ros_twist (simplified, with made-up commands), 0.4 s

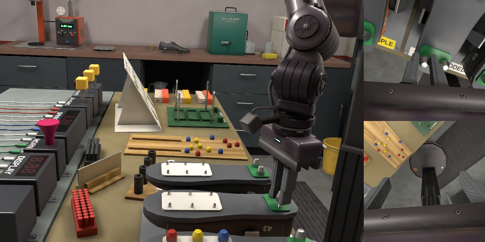R 376 22 589, 0 0 -100, 0 -100 0, 110. L -64 691 166, 0 0 -100, 83 -56 0, 16. Base. Camera -239 1269 487, 54 -78 -32, -81 -58 5

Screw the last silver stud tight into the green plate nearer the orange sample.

right_twist: {linear: {x: -0.001, y: 0.000, z: 0.000}, angular: {x: 0.00, y: 0.00, z: 0.00}}
right_gripper: {position: 0.110}
left_twist: {linear: {x: 0.000, y: -0.001, z: -0.008}, angular: {x: 0.00, y: 0.00, z: 0.00}}
left_gripper: {position: 0.000}
cmd_vel: {linear: {x: 0.000, y: 0.000}, angular: {z: 0.000}}
